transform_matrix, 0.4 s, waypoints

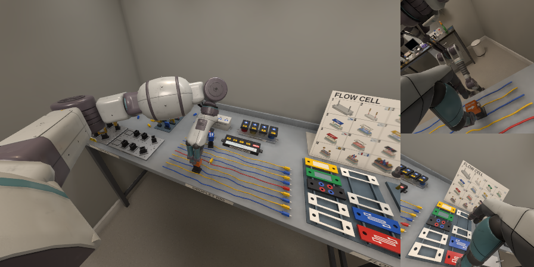R 629 -230 222, 0 0 -100, 100 0 0, 119, tips 21 -14 152, 30 130 154, 6 130 155. L 530 306 96, 0 0 -100, 96 27 0, 22, tips 21 -29 153, 23 -87 155, 8 -55 93. Base. Head 36 40. Camera 198 49 561, 62 45 -64, 59 -81 0
right matrix: 0.000 1.000 0.000 0.629 1.000 0.000 0.000 -0.230 0.000 0.000 -1.000 0.222; gripper: 0.119; thumb: 0.021 -0.014 0.152; index: 0.030 0.130 0.154; middle: 0.006 0.130 0.155
left matrix: -0.265 0.964 -0.004 0.530 0.964 0.265 -0.001 0.306 0.000 -0.004 -1.000 0.096; gripper: 0.022; thumb: 0.021 -0.029 0.153; index: 0.023 -0.087 0.155; middle: 0.008 -0.055 0.093
base: 0.000 0.000 0.000
head: 0.628 0.699

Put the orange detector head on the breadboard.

right matrix: 0.000 1.000 0.000 0.629 1.000 0.000 -0.001 -0.230 -0.001 0.000 -1.000 0.222
left matrix: -0.265 0.964 0.003 0.529 0.964 0.265 0.004 0.307 0.003 0.004 -1.000 0.077; gripper: 0.015; thumb: 0.021 -0.034 0.153; index: 0.023 -0.083 0.155
